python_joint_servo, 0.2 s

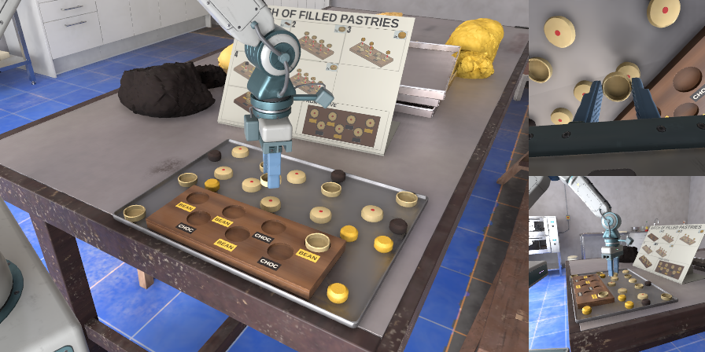R joints -18 37 -24 106 22 41 13, 559 5 63, 0 1 -100, -51 -86 -1, 36. Torso joints 457. Base. Camera 107 -513 477, 55 65 -52, 76 -65 0
arm.servo_j([-0.321, 0.654, -0.412, 1.852, 0.391, 0.713, 0.225])
arm.gripper.move(0.036)
torso.move(0.457)
base.move(0.000, 0.000, 0.000)

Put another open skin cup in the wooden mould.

arm.servo_j([-0.405, 0.575, -0.413, 2.004, 0.386, 0.640, 0.276])
arm.gripper.move(0.035)
